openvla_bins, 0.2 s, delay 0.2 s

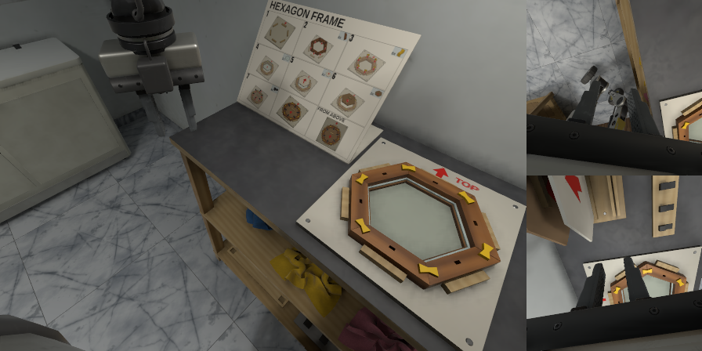R 539 32 273, -1 66 75, -65 57 -51, 27. L -137 -80 385, 0 67 75, 96 -20 18, 38. Base. Camera 445, 0 -67 -74

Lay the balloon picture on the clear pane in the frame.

159 138 120 127 131 131 62 128 128 128 128 128 128 88 128 128 128
